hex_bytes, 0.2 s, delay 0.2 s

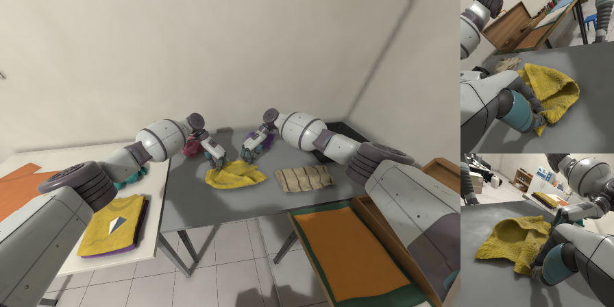R 107 592 595, -7 99 -13, -90 -12 -42, 0, tips 21 47 153, 30 62 155, 7 60 153. L -70 593 552, 3 100 0, -91 3 42, 0, tips 22 -45 154, 31 -66 155, 5 -63 155. Base. Head -10 42. Camera 1415, 0 67 74, 100 0 0

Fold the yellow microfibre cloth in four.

80780E79880D7EF7F1FFF8008008008008008008008008008027FD7968147EC7D3FFF800800800800800800800800800800800800800800
